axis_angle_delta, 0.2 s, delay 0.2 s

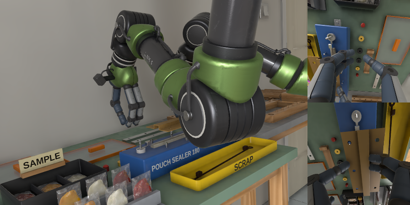R 467 -29 100, 1 0 -100, -100 0 -1, 38, tips 0 -28 129, 12 28 130, -12 28 130. L 548 101 117, -1 -1 -100, 100 0 -1, 20, tips 0 19 146, 12 -18 146, -12 -18 147. Base. Camera -113 570 292, 75 -64 -17, -66 -75 -9

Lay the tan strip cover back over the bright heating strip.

right position: 0.9 1.0 -2.0; rotation: 0.75 -0.66 0.10 0.3; gripper: 2.4; thumb: 0.0 1.1 -0.5; index: 0.0 -0.6 -0.1; middle: 0.0 -0.8 -0.2
left position: 0.9 0.0 0.2; rotation: 0.52 -0.85 0.11 0.5; gripper: 2.0; thumb: 0.0 0.0 0.0; index: 0.0 0.0 0.0; middle: 0.0 -0.1 0.0
base: 0.0 0.0 0.0
